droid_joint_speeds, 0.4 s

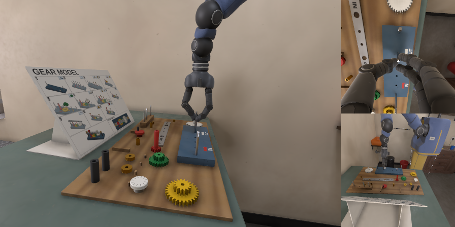R joints -8 131 -28 121 -42 16 -53, 455 -691 109, -3 -5 -100, -99 10 3, 0, tips 0 -11 176, 15 10 178, -15 4 176. Torso joints 603. Base. Camera 543 -32 272, 3 -97 -24, -100 -4 6

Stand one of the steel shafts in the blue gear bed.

[-0.04, -0.03, 0.01, 0.00, 0.01, -0.04, 0.01, 1.00, 0.000, 0.000, 0.000, 0.000, 0.000, 0.000, 0.000, 0.000, 0.000, 0.000, 0.000, 0.000, 0.000]
